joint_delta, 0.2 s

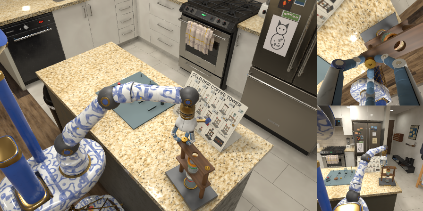R joints 26 38 -34 54 20 94 107, 458 -369 286, 0 0 -100, -94 -34 0, 30, tips 0 -23 146, 21 9 146, -20 13 146. Torso joints 590. Base. Camera -105 -838 1163, 48 55 -68, 75 -66 0

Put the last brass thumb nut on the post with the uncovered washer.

R508502502468502526500505t500497500i503503500m497500500 B500500500
